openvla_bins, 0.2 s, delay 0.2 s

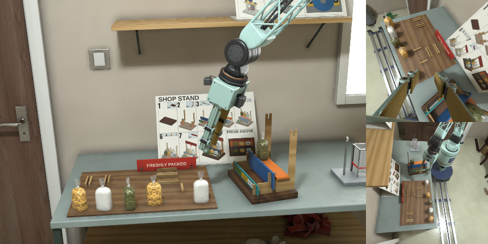R 90 65 1538, -27 82 50, 51 -32 80, 55. Base. Camera 743, -3 -95 -31

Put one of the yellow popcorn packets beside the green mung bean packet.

94 138 118 125 99 117 79 128 128 128
